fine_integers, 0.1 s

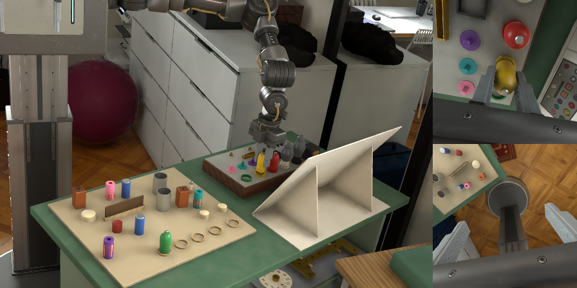R 383 -53 509, 0 0 -100, 0 -100 0, 110. L 374 619 94, 0 0 -100, 94 34 0, 28. Base. Camera 1734 -133 925, -82 36 -46, 34 93 12
38281,-5301,50874,-31415,-6,5,11000,37362,61948,9450,-17994,-25686,-4,2764,0,0,0

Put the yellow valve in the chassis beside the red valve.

38288,-5311,50871,-31412,-5,5,11000,37450,61907,9222,-17993,-25698,-16,0,2,1,1
